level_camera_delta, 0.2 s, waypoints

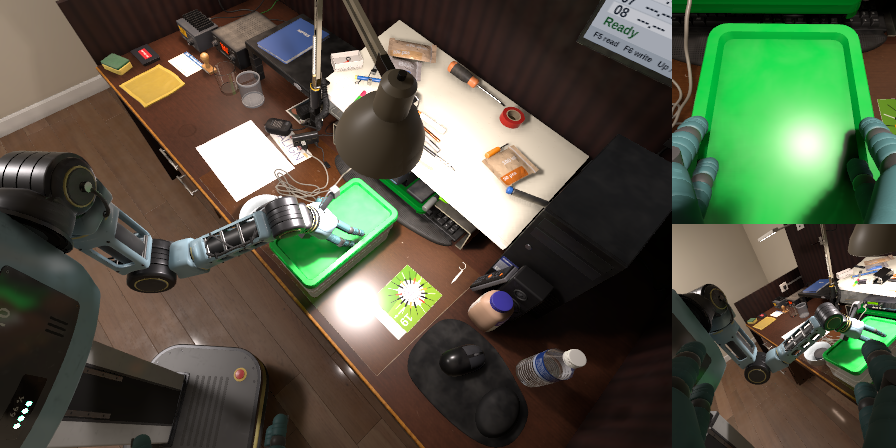R -127 427 -8, -23 19 96, 92 38 14, 112, tips 19 -66 131, 19 66 131, -19 66 131, -19 -66 131. L 1 759 456, 47 78 42, 67 1 -75, 112, tips 19 64 131, 19 -64 131, -19 -62 132, -19 60 132. Camera 900, 0 86 51, 100 1 0

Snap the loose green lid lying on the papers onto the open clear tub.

R500500500500500500500 L498513501500500500499i500500500m500475487r500527486
